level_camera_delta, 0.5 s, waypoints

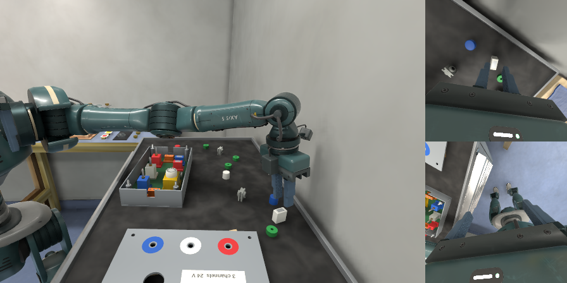R -386 156 313, 0 100 0, -71 0 -70, 110. L 175 304 431, 14 99 -3, 38 -8 -92, 27. Base. Camera 1457, 1 37 93, 100 -3 0

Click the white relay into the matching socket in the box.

R500500500 L498543500501498502500 B500500500
